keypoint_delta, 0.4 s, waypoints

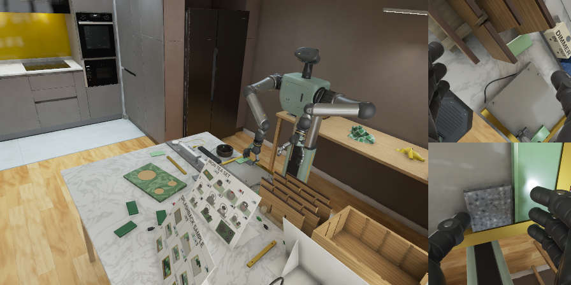R 336 1027 1686, -15 97 20, -59 -25 77, 62, tips 0 -41 145, 23 39 147, 0 39 146, -23 39 147. L 506 818 1386, -32 88 -35, -95 -30 11, 113, tips 0 66 145, 23 -64 147, 0 -65 147, -23 -65 147. Base. Camera 1080, 3 47 88, 100 -7 0

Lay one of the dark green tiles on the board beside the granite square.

R504500496502502494497501501t500500500i500500500m500500501r500500500 L500500500495497500503502501i500500500m500500500r500500500 B500500500
